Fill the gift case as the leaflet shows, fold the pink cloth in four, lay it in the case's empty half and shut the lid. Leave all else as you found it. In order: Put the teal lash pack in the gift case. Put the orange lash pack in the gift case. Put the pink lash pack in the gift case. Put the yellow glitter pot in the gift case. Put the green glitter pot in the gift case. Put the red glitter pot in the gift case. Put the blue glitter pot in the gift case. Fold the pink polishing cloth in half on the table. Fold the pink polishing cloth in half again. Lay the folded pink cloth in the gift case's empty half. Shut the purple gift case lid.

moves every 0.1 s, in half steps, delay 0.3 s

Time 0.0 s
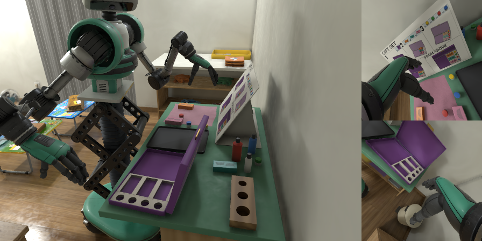C526 R417605383500600501600500493096t515488623i521606624m504606625r487607622l472604602e368582456 L524585522500600499400500507096t515512623i521394624m504394625r487393622l472396602e468596577

hold
R500494500 L500494500
R500480500e498482500 L500478500e489484489
R500464500e496466499 L500460500e480466483
R498452500e494456497 L498448500e478454483
R498448500e493454495 L496448501e482454484
R500448500e492456497 L500450500e486456486
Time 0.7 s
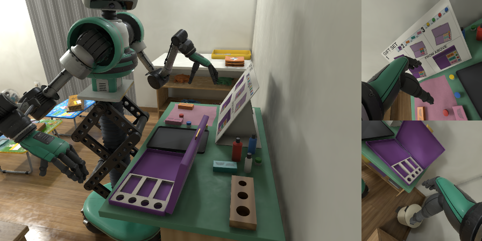C526 R417601383500600501600500493096t515488623i521606624m504606625r487607622l472604602e367578455 L524580521500600499400500507096t515512623i521394624m504394625r487393622l472396602e467592575

R502456500e494458499 L502458500e485458490
R502462500e496460499 L502466500e481462492
R500468500e498462502 L502472500e477464493
Re499474504 L500486500e477478493
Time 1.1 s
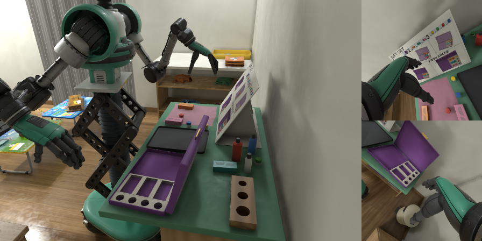C526 R417590383500600501600500493096t515488623i521606624m504606625r487607622l472604602e366568454 L524570522500600499400500507096t515512623i521394624m504394625r487393622l472396602e464583571

hold
hold
hold
R502496500
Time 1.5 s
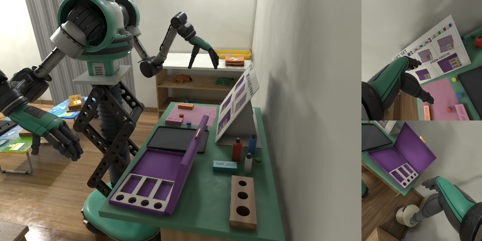C526 R417586383500600501600500493096t515488623i521606624m504606625r487607622l472604602e366563455 L524566522500600499400500507096t515512623i521394624m504394625r487393622l472396602e459577570

hold
hold
Ri501500500m501500500r500484501l500495502
Ri502500500r500456492l502471507
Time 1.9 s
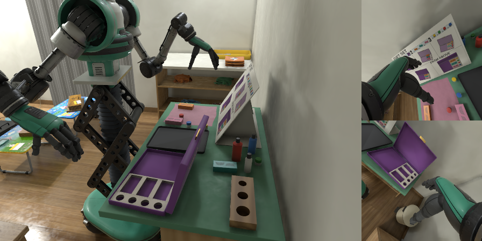C526 R417586383500600501600500493096t515488623i521606624m504606625r487607622l472604602e366563455 L524566522500600499400500507096t515512623i521394624m504394625r487393622l472396602e460578570

Ri502500500m502500500r502439465l506443491
Rr503455448l507443463
Rl504470455
Rl500494469
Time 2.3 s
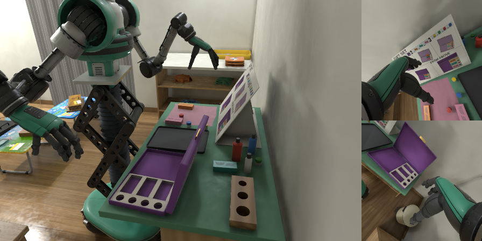C526 R417586383500600501600500493096t515488623i523605624m505606625r488558610l474569608e366563455 L524566522500600499400500507096t515512623i521394624m504394625r487393622l472396602e460578570

Rl500502489
R502498500t500501500i500495501m500498500r500501496l501501496
R523492497500508500500t500507501i500490501m500493500 L511494522e515496522
R553486495500516500500t500511501i500486501m500488500 L526488548500502500500e536490553
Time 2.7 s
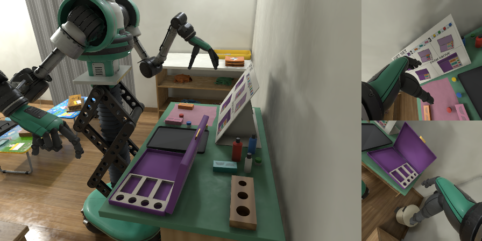C526 R417586383500600501600500493096t515488623i523606624m506606625r490539570l478539561e366563455 L524566522500600499400500507096t515512623i521394624m504394625r487393622l472396602e460578570

R586476491498526502500t500515501i501488500m500488500 L542480578e551482587
R612468488498534502500t500512500i501490500m500488500 L553476604500502500500e554470616
R627464488498536502500t500506500i500496500m500490500 L553476620500504500500e542464628
R631466487498536502500t500505500i500497500m500495500 L547476623e518470609
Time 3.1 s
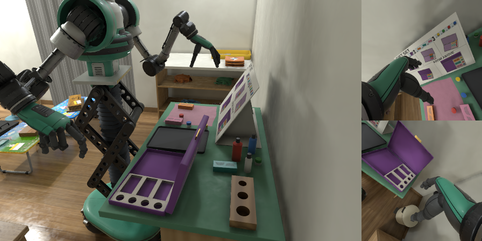C526 R427583382499600501598501482078t515500624i523590626m506594625r490540567l479539560e368564452 L529564531500600500400500508096t515512623i521394624m504394625r487393622l472396602e466576581

R631468489498538500500t500504500i500499500m501500500 L536482626500504500500
R632466493498538500500t500509500i500496500m500499500r500500498l500500499 L530486627500504500500
R633470501498538500500t500501500i499500500m500499500r500500499l500499500 L518496629500504500500
R634472507498540500500i500501500m500498500 L503504631500506500500
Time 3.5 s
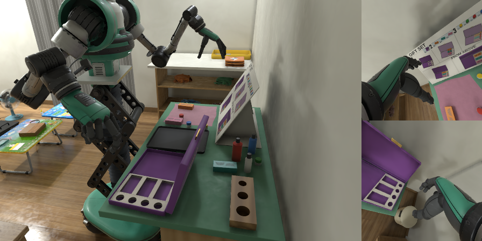C526 R455576379497600500590503456062t515508624i524585626m506586625r490540567l479539560e377564438 L539559558500600499401500511096t515512623i521394624m504394625r487393622l472396602e471570604

R635474515498542502500i500501500r500500501 L485514629502506500500
R632478525498542502500 L468524625502506500500
R619486531496540501500l500501500 L454532605502506500500
R604494536498538500500 L447534584500506500500
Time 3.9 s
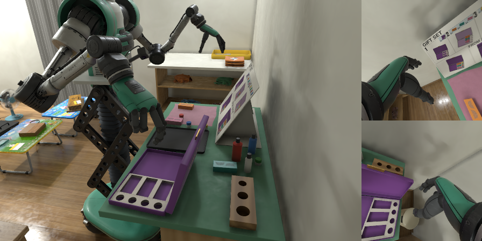C526 R484570381496600500573503432060t515510624i524585626m506585625r490540566l479538560e395557420 L540560586500600499401501515096t515512623i521394624m504394625r487393622l472396602e461570619

R590500536498534500500e581408450 L447532570500506502500
R569508531498528500500e564402460 L455528555502504502500
R547518524500524500500e555446483 L462524542
R539522523500522500500e558506503 L465522536500502502500
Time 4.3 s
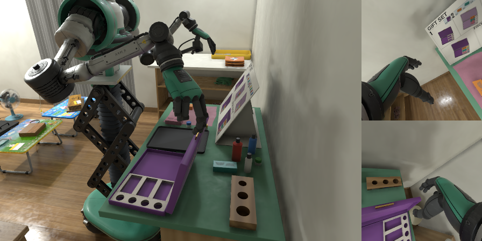C526 R507569389494600500551503414060t515509624i524584626m507585625r490540566l479539560e414541407 L529568606501600499402501519096t515512623i521394624m504394625r487393622l472396602e443574627

R543520526500520500500 L467520536
R548532534500522500500 L460526543500504500500
R558558552500526502500 L443536563502504500500
R560584568498530502500 L434544574502504502500
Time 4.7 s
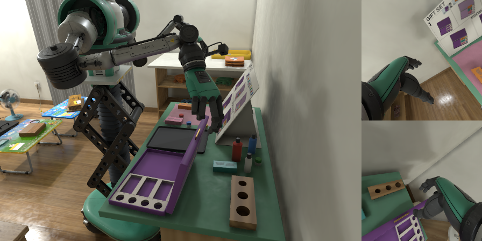C526 R517573394493600500536502407060t515509624i524584626m507584625r490540566l479539560e427538407 L521573615500600499402500521096t515512623i521394624m504394625r487393622l472396602e432576627

R553598575498530502500 L443538563500504502500
R541606574498530500500 L462526542
R535610571498530500500 L483512520
R532612569498528502500
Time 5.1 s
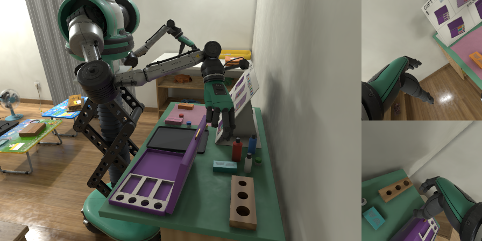C526 R529589408492600501515502401060t515509624i524584626m507584625r490540566l479539560e445553419 L508581628501600500403501524096t515512623i521394624m504394625r487393622l472396602e417578624

R530610566500528502500
R523600557500524500500
R513578540498516500500e530510548
R503552523498508500500e515504528
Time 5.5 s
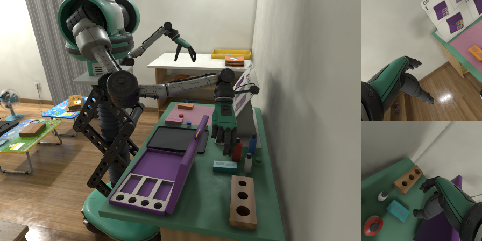C526 R536613423491600501493501400060t515509624i524584626m507584625r490540566l479539560e457563436 L506583631500600500403500524096t515512623i521394624m504394625r487393622l472396602e414578624

R499522508
hold
R498500498
hold
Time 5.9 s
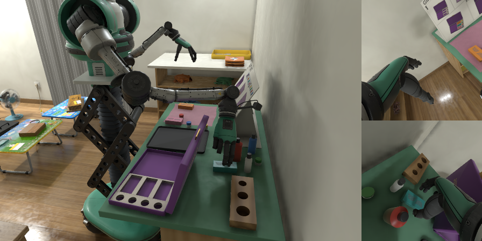C526 R537625429491600501485500401060t515509624i524584626m507584625r490540566l479539560e461564444 L506583631500600500403500524096t515512623i521394624m504394625r487393622l472396602e414578624

R500500500
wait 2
R498524500500502500500t500505500i500496500m500495500
R496546499502504500500t500510500i500491500m500490500
R496542499t500512500i500488500m500488500
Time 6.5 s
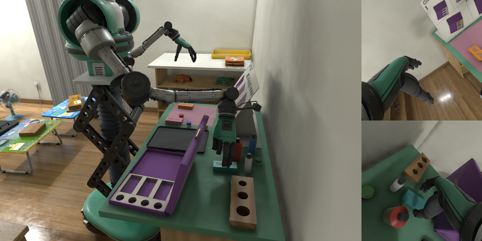C526 R537625429491600501485500401060t515509624i524584626m507584625r490540566l479539560e461565444 L506583631500600500403500524096t515512623i521394624m504394625r487393622l472396602e414578624

R498522498t500511500i500489500m500490500
R500508500t500503499i500498499m500498499r500500499
Rt501508498i500497499m500496498r500500497l500500498
Rt501515497i499494499m499493498
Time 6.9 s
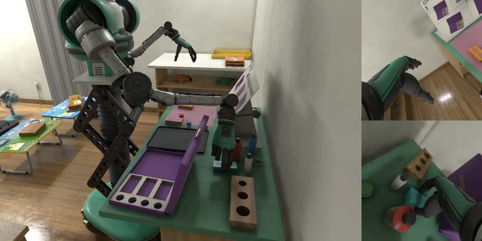C526 R537633428491600502484501401039t515520624i524574626m507573625r490540566l479539560e461566446 L506583631500600500403500524096t515512623i521394624m504394625r487393622l472396602e414578624

Rt501515497i499493499r500500497l501500497
R500500500t501516497i499492499m500491498r500500497
Ri499491498r500500497l501501498
Rr500500497l500500498
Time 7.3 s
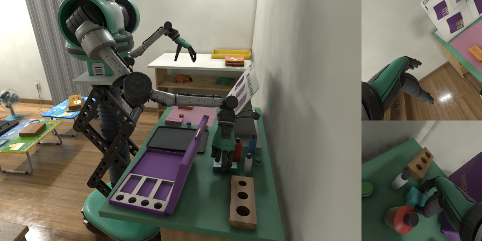C526 R537633428491600502484501401036t515522624i523572625m506572625r490540564l479539558e462566446 L506583631500600500403500524096t515512623i521394624m504394625r487393622l472396602e414578624

R500496500t501517496r500500497l500500498
R502470496
R506438487500496500500r500501498l500501498
R498410466500476500500
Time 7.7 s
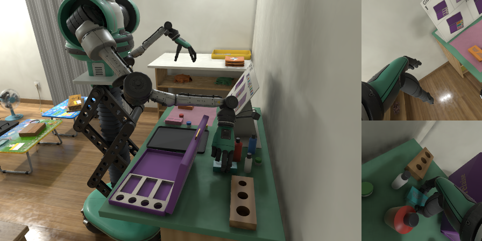C526 R537633428491600502484500401035t515521624i523571625m507572625r490540560l479540555e461566446 L506583631500600500403500524096t515512623i521394624m504394625r487393622l472396602e414578624

R487392446500456500500
R479388431500444500500r499501498l500501498e428462398
R474388422500438500500e422444397
R474390420500436500500e419434405 Le503504494
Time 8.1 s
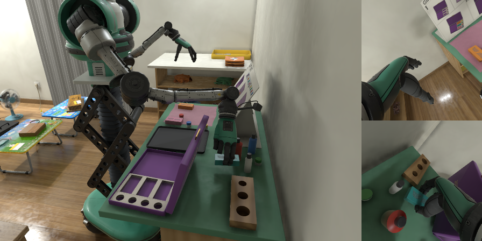C526 R537618423491600501496500400035t515522624i523571625m507572625r491541558l479541553e455563435 L506583631500600500403500524096t515512623i521394624m504394625r487393622l472396602e414578624

R474388420500436500500r500502499
R474390422500438500500
R474388422500440500500
R470390420500446500500
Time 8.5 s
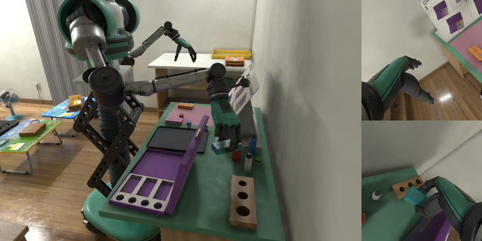C526 R532595407492600497541500409035t515522624i523571625m507572625r490542556l478542551e438549414 L506583631500600500403500524096t515512623i521394624m504394625r487393622l472396602e415578623

R468392421502450500500
R470404434502454500500e440342478
R473416446500456498500e450338498
R466424449500458498500
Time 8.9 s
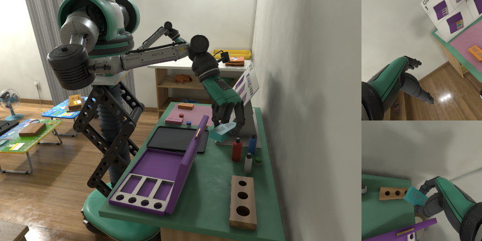C526 R525571389493600493575500434035t515522624i523571625m507572625r490543555l478542551e423526404 L506583631500600500403500524096t515512623i521394624m504394625r487393622l472396602e415578623

R446430447502464498500
R427450456502472498500
R413512487500486500500
R409572521500496500500
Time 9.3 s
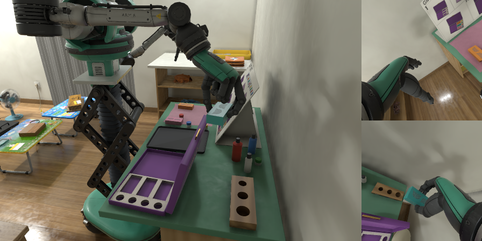C526 R519554378496600491593500462035t515522624i523571625m507572625r490543555l478542551e413498405 L506583631500600500403500524096t515512623i521394624m504394625r487393622l472396602e415578623

R419602538
R432610546 L500500500
R441616549
R445616549
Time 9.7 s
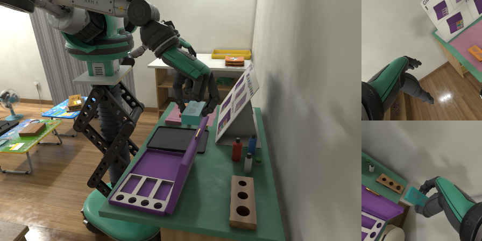C526 R500559377498600491596499471035t515522624i523571625m507572625r490543555l478542551e400487411 L506583631500600500403500524096t515512623i521394624m504394625r487393622l472396602e415578623

R445614549502500502500
R447612550
R447612550
R447612550
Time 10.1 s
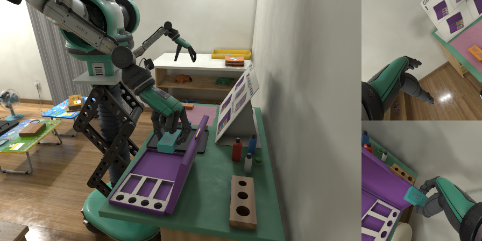C526 R487584387497600491596500471035t515522624i523571625m507572625r490543555l478542551e399486411 L506583631500600500403500524096t515512623i521394624m504394625r487393622l472396602e415578623

R449612548500500500500
R454608545
R468588530
R482566514
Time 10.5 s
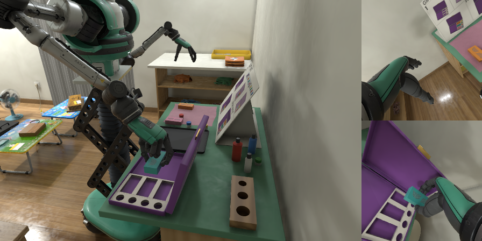C526 R476609398497600492596500471035t515522624i523571625m507572625r490543555l478542551e392504408 L506583631500600500403500524096t515512623i521394624m504394625r487393622l472396602e415578623

R491540505
R498520502
R498508500
hold
